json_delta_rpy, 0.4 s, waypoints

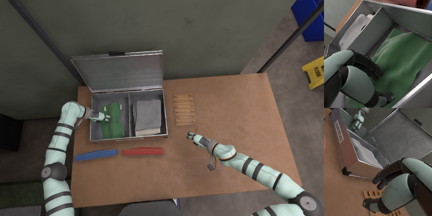R 456 -240 962, 24 24 -94, 67 66 34, 28, tips 13 19 104, 18 60 105, 3 59 105. L 616 227 888, 0 0 -100, 0 100 0, 32, tips 13 -16 104, 18 -60 105, 3 -62 105. Base. Camera 298 -72 1891, 34 -3 -94, -9 -100 0

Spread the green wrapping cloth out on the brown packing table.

{"right": {"position": {"x": -0.1, "y": 0.2, "z": 0.1}, "thumb": {"thumb_x": -0.3, "thumb_y": -0.6, "thumb_z": -0.2}, "index": {"index_x": 0.1, "index_y": 0.3, "index_z": 0.1}, "middle": {"middle_x": 0.0, "middle_y": -0.1, "middle_z": 0.0}}, "left": {"position": {"x": -0.1, "y": 0.7, "z": -20.1}, "grip": 0.41, "thumb": {"thumb_x": 0.0, "thumb_y": -0.4, "thumb_z": 0.9}, "index": {"index_x": 0.0, "index_y": -2.0, "index_z": 0.8}, "middle": {"middle_x": 0.0, "middle_y": -0.6, "middle_z": 0.0}}, "base": {"forward": 0.0, "left": 0.2, "turn_left": 0.0}}
